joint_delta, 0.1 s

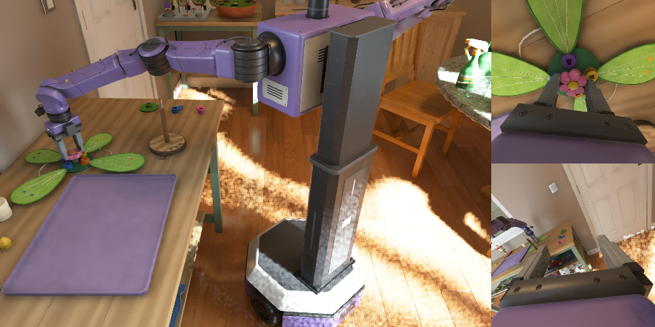R joints 53 134 78 134 44 -66 70, 303 -361 993, 72 69 -7, 64 -71 -29, 94. L joints 88 24 -66 43 98 -87 155, 490 665 828, 0 0 -100, 23 -97 0, 49. Torso joints 731. Base. Camera -678 894 1507, 62 -52 -58, -65 -76 -1

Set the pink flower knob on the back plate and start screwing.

L492503505492500506501490 B500500500
